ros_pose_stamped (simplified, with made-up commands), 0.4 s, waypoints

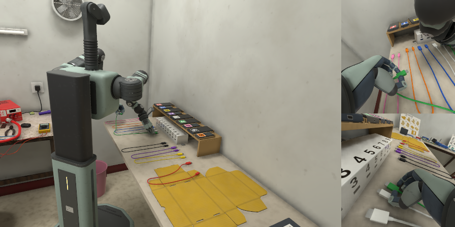R 415 -207 2, 27 -42 -86, -84 -55 1, 9, tips 15 24 90, 14 55 92, 5 37 62, -9 34 55. L 449 73 74, -18 -48 -86, -94 34 1, 3, tips 15 -27 90, 15 -48 91, 6 -38 52, -9 -36 47. Base. Camera -873 -731 647, 90 29 -33, 33 -94 8
right_pose: {position: {x: 0.4153, y: -0.2070, z: 0.0016}, orientation: {x: 0.849, y: -0.460, z: 0.227, w: 0.126}}
right_gripper: {position: 0.0095}
right_thumb: {thumb_x: 0.0148, thumb_y: 0.0238, thumb_z: 0.0901}
right_index: {index_x: 0.0145, index_y: 0.0550, index_z: 0.0917}
right_middle: {middle_x: 0.0054, middle_y: 0.0366, middle_z: 0.0621}
right_ring: {ring_x: -0.0086, ring_y: 0.0335, ring_z: 0.0551}
left_pose: {position: {x: 0.4492, y: 0.0732, z: 0.0737}, orientation: {x: 0.554, y: -0.790, z: 0.147, w: 0.219}}
left_gripper: {position: 0.0032}
left_thumb: {thumb_x: 0.0153, thumb_y: -0.0270, thumb_z: 0.0902}
left_index: {index_x: 0.0154, index_y: -0.0477, index_z: 0.0914}
left_middle: {middle_x: 0.0057, middle_y: -0.0379, middle_z: 0.0524}
left_ring: {ring_x: -0.0091, ring_y: -0.0359, ring_z: 0.0471}
base: {forward: 0.0000, left: 0.0000, turn_left: 0.000}

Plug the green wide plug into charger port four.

right_pose: {position: {x: 0.4111, y: -0.2093, z: -0.0029}, orientation: {x: 0.849, y: -0.460, z: 0.227, w: 0.126}}
right_gripper: {position: 0.0097}
right_thumb: {thumb_x: 0.0141, thumb_y: 0.0229, thumb_z: 0.0910}
right_index: {index_x: 0.0144, index_y: 0.0548, index_z: 0.0917}
right_middle: {middle_x: 0.0054, middle_y: 0.0366, middle_z: 0.0622}
right_ring: {ring_x: -0.0086, ring_y: 0.0338, ring_z: 0.0545}
left_pose: {position: {x: 0.4494, y: 0.0731, z: 0.0735}, orientation: {x: 0.554, y: -0.790, z: 0.147, w: 0.219}}
left_gripper: {position: 0.0000}
left_thumb: {thumb_x: 0.0157, thumb_y: -0.0329, thumb_z: 0.0874}
left_index: {index_x: 0.0163, index_y: -0.0417, index_z: 0.0878}
left_middle: {middle_x: 0.0057, middle_y: -0.0379, middle_z: 0.0523}
left_ring: {ring_x: -0.0091, ring_y: -0.0360, ring_z: 0.0470}
base: {forward: 0.0000, left: -0.0001, turn_left: 0.000}
